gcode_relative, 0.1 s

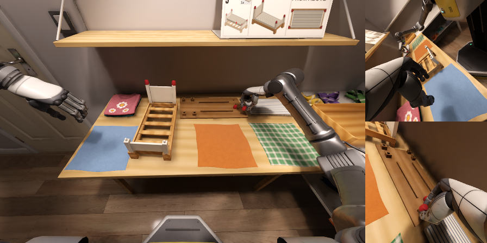R 680 -352 844, 0 0 -100, 85 53 0, 8, tips 16 33 134, 17 67 135, 7 47 71, -11 45 63. L 446 394 982, 14 0 -99, -1 100 0, 49, tips 13 -18 134, 25 -84 135, 6 -83 135, -11 -84 131. Base. Head 0 45. Camera 136 0 1276, 70 0 -71, 0 -100 0

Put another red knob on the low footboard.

T1 G91 G1 X-8.6 Y14.2 Z7.2 A0.2 B-0.1 C1.5 S0.0
T2 G91 G1 X0.0 Y0.0 Z0.0 A0.0 B0.0 C0.0 S48.8
